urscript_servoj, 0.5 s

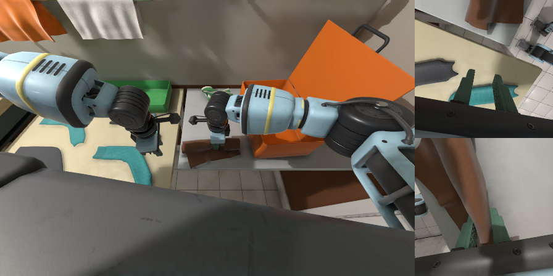R joints 107 7 -101 85 82 -78 -21, 473 24 809, 0 -1 -100, 98 19 0, 22. L joints 135 49 -124 132 83 -67 9, 381 216 880, 6 2 -100, -95 -29 -6, 31. Torso joints 415. Base. Head 9 57. Camera 178 11 1308, 53 9 -84, 16 -99 0
servoj([1.8593, 0.1205, -1.7583, 1.4811, 1.4228, -1.3628, -0.3687]) # right
rq_move(204) # right
servoj([2.3550, 0.8516, -2.1708, 2.3049, 1.4408, -1.1770, 0.1536]) # left
rq_move(183) # left
set_torso([0.415])
set_base([0.000, 0.000, 0.0000])
set_head([0.1623, 0.9990])

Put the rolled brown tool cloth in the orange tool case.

servoj([1.8689, 0.1230, -1.7497, 1.4905, 1.4300, -1.3739, -0.3660]) # right
rq_move(214) # right
set_head([0.1611, 0.9990])
